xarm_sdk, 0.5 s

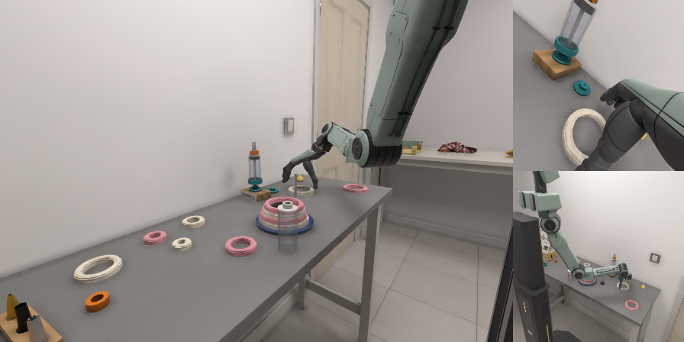R 576 -326 39, 6 1 -100, 99 11 6, 115, tips 20 -21 143, 27 132 146, 5 134 145, -16 135 141. Camera -10 541 329, 68 -70 -22, -72 -70 -3
arm.set_servo_cartesian([575.5, -326.1, 39.4, 176.8, 0.0, 96.4])
arm.set_gripper_position(850)
arm.move_thumb(19.6, -21.2, 142.7)
arm.move_index(27.0, 132.2, 146.2)
arm.move_middle(4.8, 133.9, 145.4)
arm.move_ring(-16.5, 134.8, 140.8)

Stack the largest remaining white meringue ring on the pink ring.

arm.set_servo_cartesian([575.7, -325.3, 17.2, 176.8, 0.0, 96.4])
arm.move_thumb(19.4, -21.9, 142.8)
arm.move_index(27.3, 137.0, 143.1)
arm.move_ring(-16.4, 134.9, 140.2)
